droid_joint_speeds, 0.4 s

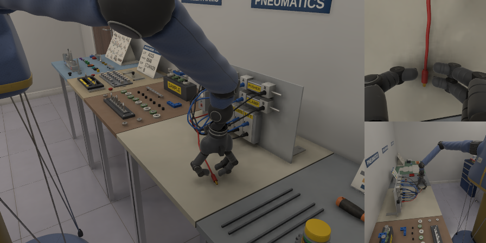R joints 86 73 -121 99 -49 1 132, 606 -571 25, 5 17 -98, 95 -31 -1, 26, tips 0 -25 158, 15 24 160, -15 24 160. Torso joints 873. Base. Camera 41 -1212 639, 51 74 -43, 82 -58 -3

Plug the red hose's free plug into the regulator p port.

[-0.07, -0.03, 0.00, -0.05, 0.08, 0.03, -0.04, 0.83, 0.000, 0.000, 0.000, 0.000, 0.000, 0.000, 0.000, 0.000, 0.000, 0.000, 0.000, 0.000, 0.000]
